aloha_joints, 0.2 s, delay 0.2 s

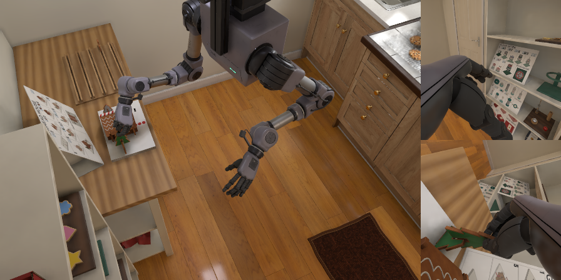R joints -2 8 114 37 -69 -84, 493 -234 147, 57 -13 -81, 24 97 1, 2, tips 15 39 124, 21 56 125, 5 56 124, -12 42 56, -28 40 51. L joints -52 8 138 -35 -28 90, 297 301 244, 63 -29 -72, -63 -74 -25, 96, tips 15 12 123, 26 -105 124, 5 -106 125, -16 -106 122, -40 -102 103. Torso joints 713. Base. Camera 746 792 1425, -35 -47 -81, -79 61 -1
[-0.907, 0.138, 2.408, -0.614, -0.488, 1.578, 1.00, 0.015, 0.012, 0.123, 0.026, -0.105, 0.124, 0.005, -0.106, 0.125, -0.016, -0.106, 0.122, -0.040, -0.102, 0.103, -0.041, 0.146, 1.994, 0.646, -1.211, -1.469, 0.02, 0.015, 0.039, 0.124, 0.021, 0.056, 0.125, 0.005, 0.056, 0.124, -0.012, 0.042, 0.056, -0.028, 0.040, 0.051, 0.713, 0.000, 0.000, 0.000]

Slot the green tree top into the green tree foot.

[-0.907, 0.138, 2.408, -0.613, -0.488, 1.576, 1.00, 0.015, 0.012, 0.123, 0.026, -0.105, 0.124, 0.005, -0.106, 0.125, -0.016, -0.106, 0.122, -0.040, -0.102, 0.103, -0.051, 0.136, 1.917, 0.658, -1.143, -1.529, 0.00, 0.017, 0.056, 0.118, 0.020, 0.047, 0.122, 0.005, 0.050, 0.121, -0.012, 0.042, 0.056, -0.027, 0.040, 0.051, 0.713, 0.000, 0.000, 0.000]
